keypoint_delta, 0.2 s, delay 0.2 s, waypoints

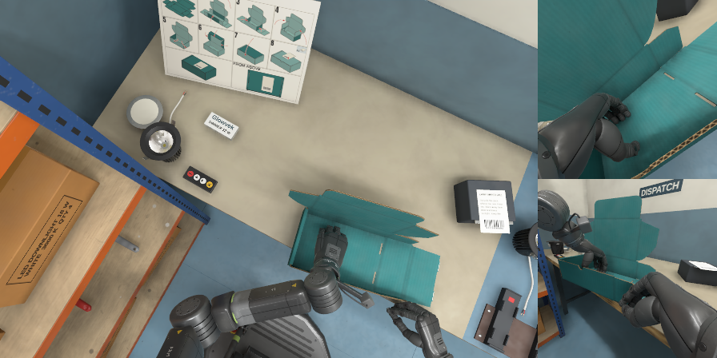R 329 964 -133, -58 73 36, 11 -36 92, 0, tips 14 45 122, 22 52 126, 4 52 125, -12 51 121, -27 53 109. L 179 985 27, 0 100 1, -39 1 -92, 48, tips 14 -15 124, 21 -78 125, 4 -78 125, -12 -79 122, -27 -81 109. Base. Camera 1762, 1 97 22, 100 -1 0

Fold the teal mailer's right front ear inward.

R514495577496507462496515464t500500501i499499499m500500500r500501500l500500500 L499511499495499496499500504t502500501i500499500m500499500r500500500 B500500500
